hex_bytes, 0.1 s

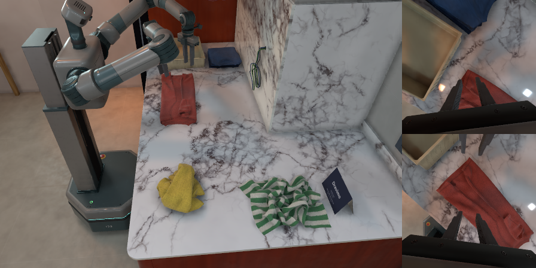R -212 852 1479, 16 99 1, 67 -10 -74, 40. L -77 862 1625, 0 100 -1, 73 0 -68, 40. Base. Camera 959, 0 66 75, 100 1 0

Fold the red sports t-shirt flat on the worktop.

84E7648137DF8008C6AF68097F181C7EF7F68E0B06800800800
